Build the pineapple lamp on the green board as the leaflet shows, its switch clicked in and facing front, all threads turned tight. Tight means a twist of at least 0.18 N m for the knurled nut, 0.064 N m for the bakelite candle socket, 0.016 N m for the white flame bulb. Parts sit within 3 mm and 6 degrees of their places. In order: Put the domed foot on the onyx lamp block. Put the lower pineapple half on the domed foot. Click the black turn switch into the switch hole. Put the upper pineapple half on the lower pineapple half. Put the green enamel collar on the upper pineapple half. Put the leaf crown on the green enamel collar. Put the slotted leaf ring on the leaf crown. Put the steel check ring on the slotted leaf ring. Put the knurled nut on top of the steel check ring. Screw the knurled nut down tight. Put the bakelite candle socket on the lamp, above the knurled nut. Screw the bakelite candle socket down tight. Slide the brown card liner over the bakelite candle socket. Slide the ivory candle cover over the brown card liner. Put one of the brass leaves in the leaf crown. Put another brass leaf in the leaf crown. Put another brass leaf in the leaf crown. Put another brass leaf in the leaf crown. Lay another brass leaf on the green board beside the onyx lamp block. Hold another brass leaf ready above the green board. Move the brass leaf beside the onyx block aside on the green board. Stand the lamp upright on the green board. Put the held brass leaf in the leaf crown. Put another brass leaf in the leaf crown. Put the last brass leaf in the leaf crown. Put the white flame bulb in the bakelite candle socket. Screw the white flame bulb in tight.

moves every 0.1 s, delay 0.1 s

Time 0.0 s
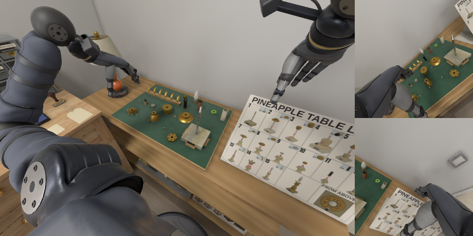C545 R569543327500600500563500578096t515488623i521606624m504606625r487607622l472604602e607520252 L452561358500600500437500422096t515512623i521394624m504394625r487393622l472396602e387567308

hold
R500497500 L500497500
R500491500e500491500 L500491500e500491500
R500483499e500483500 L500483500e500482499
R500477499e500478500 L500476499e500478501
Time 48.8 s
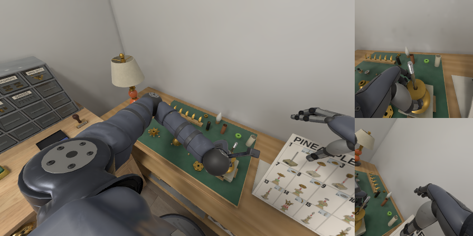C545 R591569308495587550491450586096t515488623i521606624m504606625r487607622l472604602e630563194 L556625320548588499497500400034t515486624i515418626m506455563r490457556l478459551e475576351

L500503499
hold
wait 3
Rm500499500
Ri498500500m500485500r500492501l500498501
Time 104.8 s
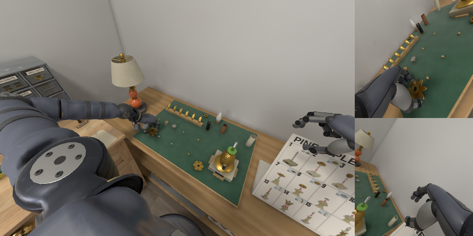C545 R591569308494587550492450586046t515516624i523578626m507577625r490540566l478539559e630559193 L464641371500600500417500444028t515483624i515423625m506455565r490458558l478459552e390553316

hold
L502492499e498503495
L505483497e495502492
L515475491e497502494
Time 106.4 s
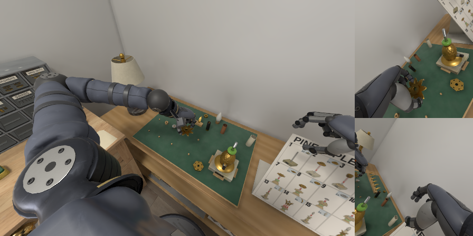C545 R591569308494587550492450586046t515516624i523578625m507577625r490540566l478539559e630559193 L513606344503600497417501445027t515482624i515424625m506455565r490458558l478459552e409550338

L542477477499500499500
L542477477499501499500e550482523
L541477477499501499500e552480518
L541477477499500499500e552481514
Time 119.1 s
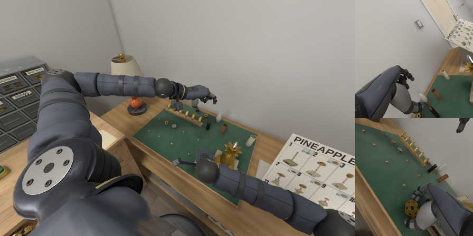C545 R526644320500600500522500598051t515513624i523580626m507580625r490540566l479539559e593594258 L535589364548587513416550477042t515492625i515415625m506456574r490460566l479461559e413549341

Rt500505499i500499499m499499499r500500499
Rt501511498i500497499m499497498r500500497l500500497
Rt501515498i500494499m500494498
Rt501512498r500500497
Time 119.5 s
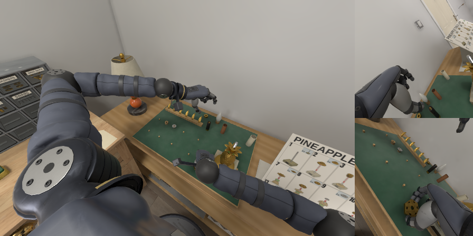C545 R526644320500600500522500598042t515519624i523576625m506576625r490540565l479539558e593594258 L535589364548587513416550477042t515492625i515415625m506456574r490460566l479461559e413549341

Rt500513498i499492499m500492499r500500497l501501498
Rl501501498
Rr500500497l501501498
R500497500l500500498
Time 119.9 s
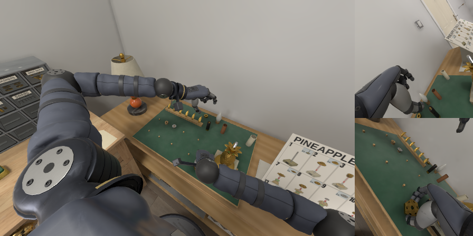C545 R526644320500600500522500598040t515520624i524575625m506575625r490540561l479540555e593594258 L535589364548587513416550477042t515492625i515415625m506456574r490460566l479461559e413549341

R500491500r500501497l500500498
R500480500e503489506
R500466500500499500500r500501498l500501498e504482509
R500453500500498500500e505478510
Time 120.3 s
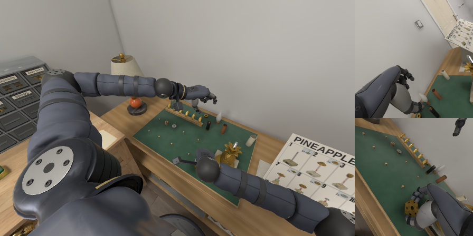C545 R526640320500600500522500598040t515519624i523575625m506575625r490541558l479540553e594592259 L535589364548587513416550477042t515492625i515415625m506456574r490460566l479461559e413549341

R500444500500497500500e505475511
R502441500500496500500t501514497m500493498r499501499e506471511
R506440500500496500500e507469509
R514442500500496500500e512470503
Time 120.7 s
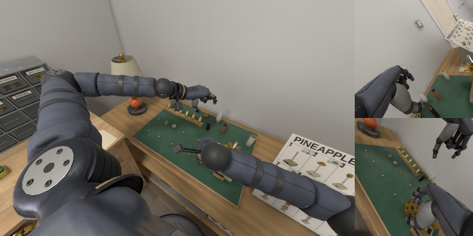C545 R527618320500600500518500598040t515519624i523575625m506575625r490541557l478541551e596581263 L535589364548587513416550477042t515492625i515415625m506456574r490460566l479461559e413549341

R524446500500496500500e517471496
R534453500499496500500
R543462501499496500500
R545472501500497500500
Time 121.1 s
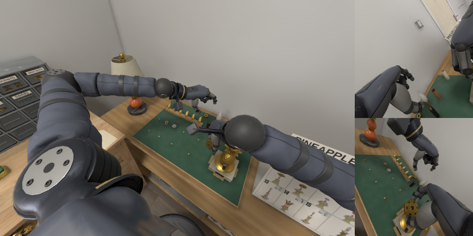C545 R537594320500600500512500599040t515519624i523575625m507575625r490542556l478541551e604569261 L535589364548587513417550477042t515492625i515415625m506456574r490460566l479461559e413549341

R542482500500498500500
R532494500
R520508501
R510515501
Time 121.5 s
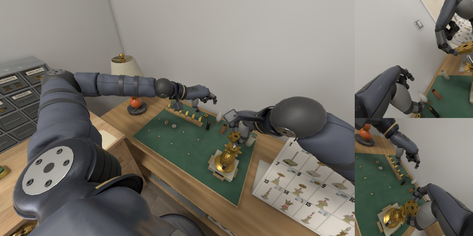C545 R554586321500600500508500600040t515519624i523575625m507575625r490542556l478541551e613566251 L535589364548587513416550477042t515492625i515415625m506456574r490460566l479461559e413549341

R504514500
R501509500
hold
R500501499
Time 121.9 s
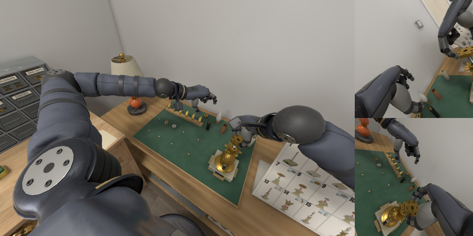C545 R557592321500600500508500600040t515519624i523575625m507575625r490542556l478541551e615569248 L535589364548587513416550477042t515492625i515415625m506456574r490460566l479461559e413549341

hold
R500500500500499500500
hold
hold
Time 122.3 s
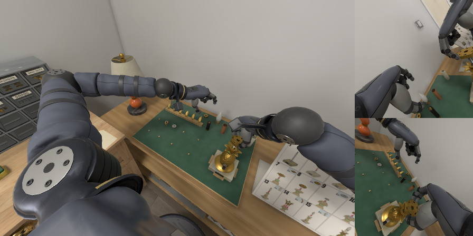C545 R557592321500600500507500600040t515519624i523575625m507575625r490542556l478541551e615569248 L535589364548587513416550477042t515492625i515415625m506456574r490460566l479461559e413549341

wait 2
R500501500500499499500
R500503500
R500504500500499499500
R500505500
